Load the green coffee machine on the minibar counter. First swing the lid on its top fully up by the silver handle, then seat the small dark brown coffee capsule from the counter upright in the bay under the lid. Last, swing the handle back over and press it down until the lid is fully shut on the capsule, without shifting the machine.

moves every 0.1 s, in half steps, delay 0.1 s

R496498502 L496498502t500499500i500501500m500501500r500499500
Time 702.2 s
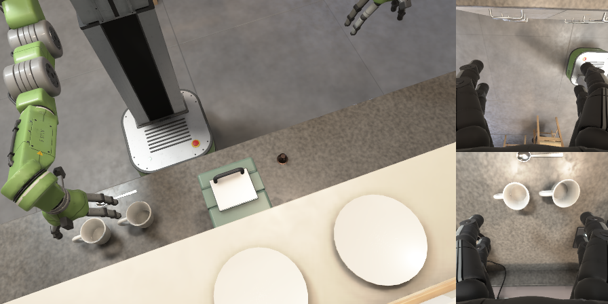C565 R399716306500600500594500533126t518426647i518574647m482574647r482426647e373669377 L594706448500600500406500467126t518574647i518426647m482426647r482574647e521663464

R500496504 L490494496498512500500t500494500i500506500m500506500r500494500
R506492504 L482488488496530498500t500488500i500512500m500512500r500488500
R512490506 L472482474494552496500t500489500i500512500m500512500r500488500
R512490506498500498500 L465476462492574494500t500491500i500511500m500511500r500489500
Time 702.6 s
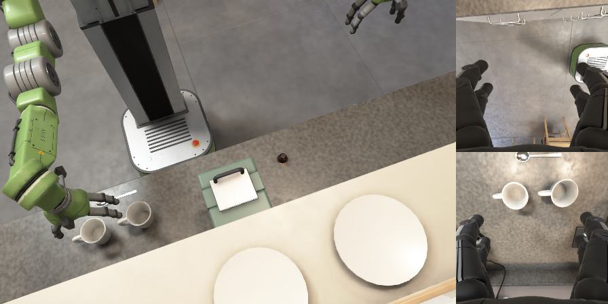C565 R400714306500600500594500533126t518426647i518574647m482574647r482426647e374668377 L592704445501600498401501487111t518563647i518437647m482437647r482563647e518664463

R512490506 L457474453492592492500t500494500i500511500m500511500r500489500
R514488506 L451472449492602490500t500495500i500511500m500511500r500489500
R520484506 L449472447492606488500t500495500i500511500m500511500r500489500
R526482508498500498500 L449472443492606486500t500493500i500511500m500511500r500489500
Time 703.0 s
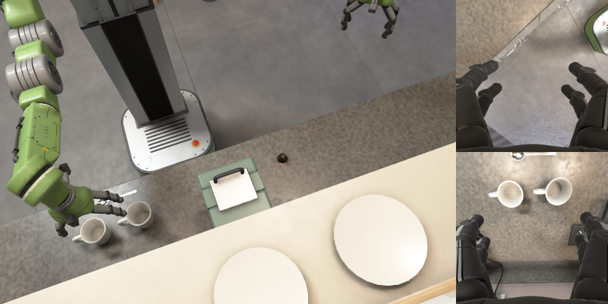C565 R404712307501600499594500533126t518426647i518574647m482574647r482426647e376667377 L583699434504599490416509553091t518556647i518449647m482449647r482551647e510663461

R528482510 L447474443494606484500t500492500i500511500m500511500r500489500e462502483
R528480510498500498500 L445476443494606482500t500492500i500511500m500511500r500489500e462506483
R530480510498500498500 L443478445496606480500t500491500i500512500m500512500r500488500
R532480510498500498500 L441478443496606478500t500491500i500512500m500512500r500488500
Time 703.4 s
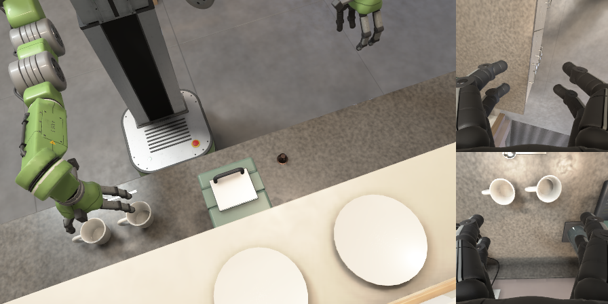C565 R411708308502600498594499533126t518426647i518574647m482574647r482426647e379665378 L572694422507598482477519595069t518547647i518462647m482462647r482538647e501664458

R532480510498500498500 L441480443496606476500t500491500i500510500m500510500r500494500
R534480510496500498500 L441482443496606472500t500491500i500505500m500505500r500495500
R534482510496500496500 L439484441498604470500t500488500i500503500m500503500r500496500
R534480510 L437484441498602468500t500496499i500507498m500507498r500493498
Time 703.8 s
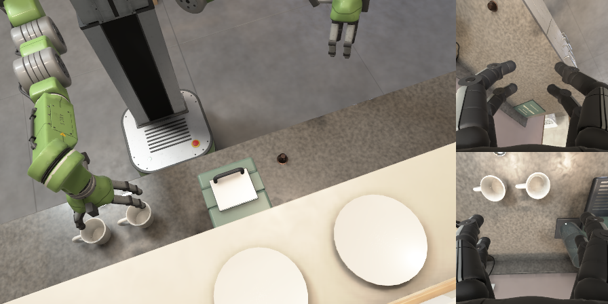C565 R419705310503600496595499533126t518426647i518574647m482574647r482426647e383664379 L560691410510596473552518583048t518535647i518470647m482470647r482530647e492665457

R534480510498500498500 L435486441500602466500t500487497i500522494m500522494r500477494
R534484512498500498500 L433488441500602464500t500496500i500501500m500501500r500499500
R536486512496500496500 L433488439501602460500t500490498i500508498m500508498r500491498
R536486512 L431490439501600458500t500502502i500489503m500489503r500511503
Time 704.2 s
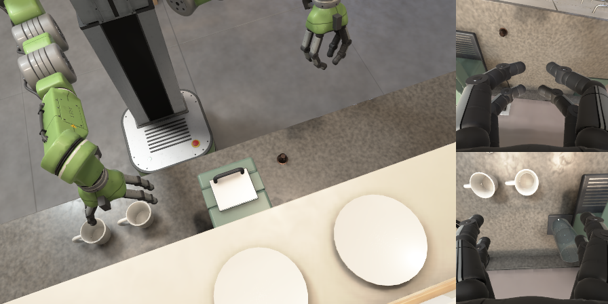C565 R427702311505600494594497533126t518426647i518574647m482574647r482426647e387662380 L547688397512593465597497526030t518526646i518480645m482480645r482520645e483669455

R536486512496500498500 L429494439503598458500t500502501
R538488513496500496500 L429494439503598456500
R536492512 L427494437505598452500
R536494514498500496500 L425496437505596450500i500498500m500498500
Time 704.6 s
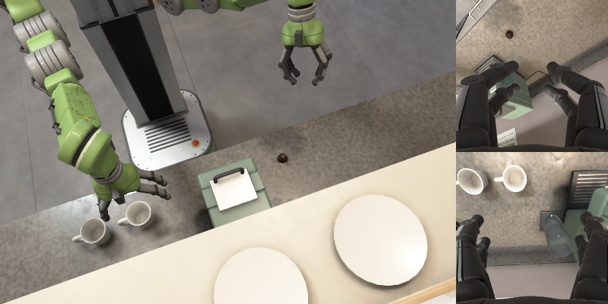C565 R435699313506600492594497533126t518426647i518574647m482574647r482426647e392661380 L533687383515589458584466458038t518527647i518473647m482473647r482527647e476677451

R536494514496500496500 L423498437505594448500
R536496514 L423500437505594448500
R532496512496500498500 L421500435507594446500
R528500512496500496500 L421502435507592444500
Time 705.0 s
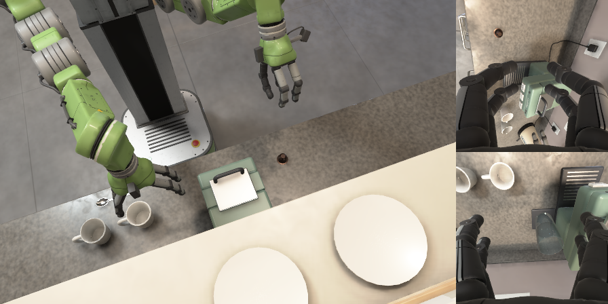C565 R443699315508599490594496533126t518426647i518574647m482574647r482426647e396660382 L517687370517585450523448418039t518528647i518472647m482472647r482528647e469682448

R526504512496500496500 L419504435507590440500
R524506510 L417504435507588438500
R520504510498500498500 L415506435509586436500
R516504510498500498500 L413508433509584436500
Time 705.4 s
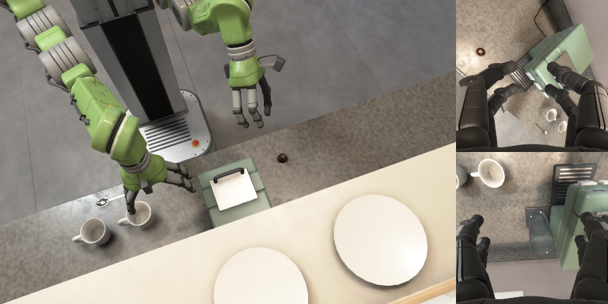C565 R449700317509599488594495533126t518426647i518574647m482574647r482426647e398662383 L501688356520580444449459424040t518528647i518472647m482472647r482528647e460686445

R512504508498500498500 L419508437509578438500
R510504506498500498500 L427508445509570444500
R508504506498500498500 L443506459507554456500
R506502508498500498500 L458504471502536470500
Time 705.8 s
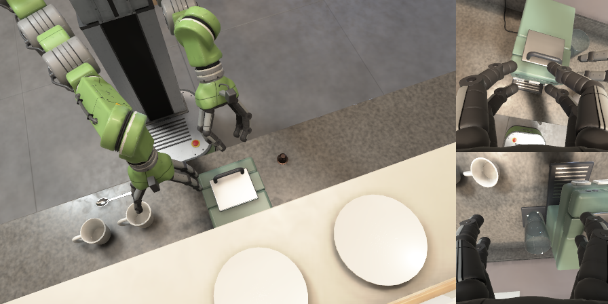C565 R452701318510599487594494533126t518426647i518574647m482574647r482426647e399662384 L487690344521576439411490456040t518528647i518472647m482472647r482528647e455687443

R504502508 L476502486500520482500
hold
hold
L500498502500500502500
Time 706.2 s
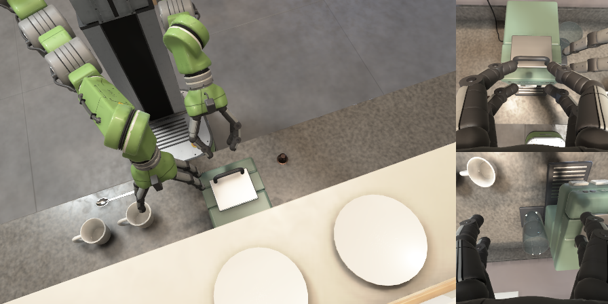C565 R453702318511599487594494533126t518426647i518574647m482574647r482426647e400664384 L483691341522574437405500468040t518528647i518472647m482472647r482528647e452688443

hold
L498498502500500500500
hold
hold
hold
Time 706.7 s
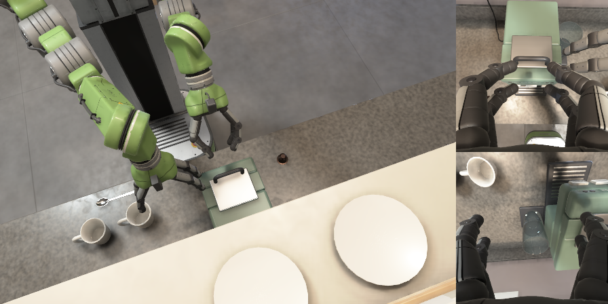C565 R453701318511599487594494533126t518426647i518574647m482574647r482426647e400664384 L483691341521574437405500468040t518528647i518472647m482472647r482528647e453688443

R494496506 L496496504
hold
L496498504
hold
hold
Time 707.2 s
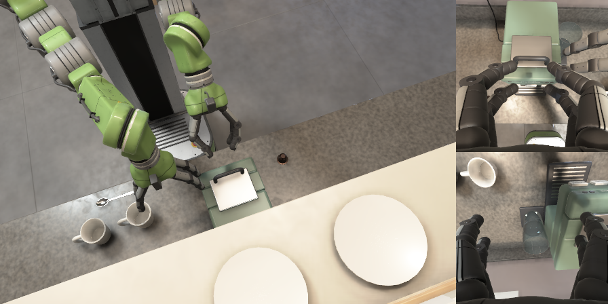C565 R453701318511599487594494533126t518426647i518574647m482574647r482426647e400664384 L483690342521574437405500468040t518528647i518472647m482472647r482528647e453688443

R500510504 L500504498494500498500t500498500i500501500m500501500r500498500
R504522506 L500510496488500496500t500495500i500505500m500505500r500494500
R508530508 L502518492482500494500t500495500
R508528506 L502520490478500492500t500495500i500505500m500505500r500494500
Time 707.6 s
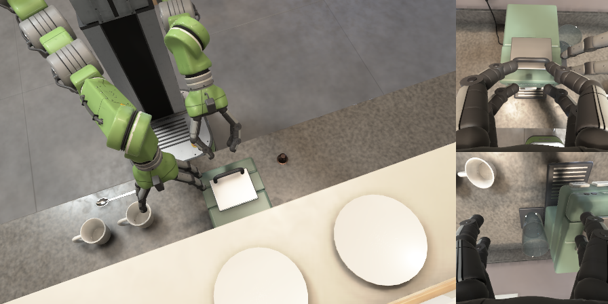C565 R454705319511599487594494533126t518426647i518574647m482574647r482426647e400666385 L483692340523569431405500468032t518524647i518475647m482475647r482524647e452692445

R506524504 L504526488474500490500t500495500i500505500m500505500r500494500
R502520504 L504526488474500490500t500495500i500505500m500505500r500494500
R498516504498498500500 L504526488474498492500t500495500i500505500m500505500r500494500
R494514502 L504524488474498492500t500495500i500505500m500505500r500494500
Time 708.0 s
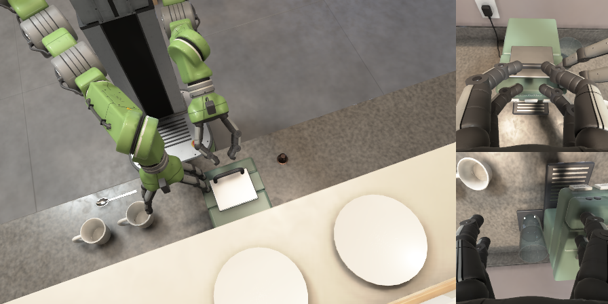C565 R455709319511598486594494533126t518426647i518575646m482574647r482426647e401669385 L485697337527554421405500467021t518518647i518481647m482481647r482517647e450703451

R494516502500500500500 L502522486474500492500t500495500i500505500m500505500r500494500
R496520504 L504518484478500492500t500495500i500505500m500505500r500494500
R496524504i500496502 L506514482482500494500t500495500i500505500m500505500r500494500
R496526504 L508510480486500496500t500495500i500505500m500505500r500494500
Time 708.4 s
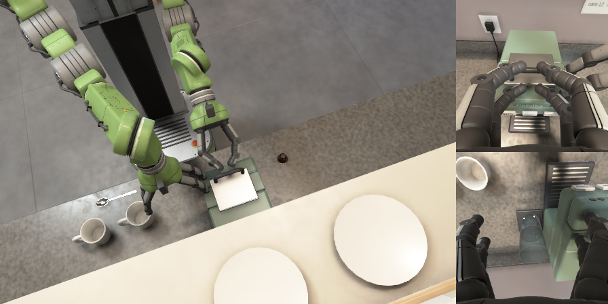C565 R454710319514598487594491533126t518426647i518579644m482574647r482426647e400671385 L486701333530540413406500467010t518512647i518486647m482486647r482511647e449710455

R498524504i500493503 L508506480490500496500t500495500i500505500m500505500r500494500
Ri500490504 L508504482492500496500t500495500i500505500m500505500
Ri500488505 L506502484t500495500i500505500m500505500
Ri500487506 L506500488t500497500i500506500m500506500
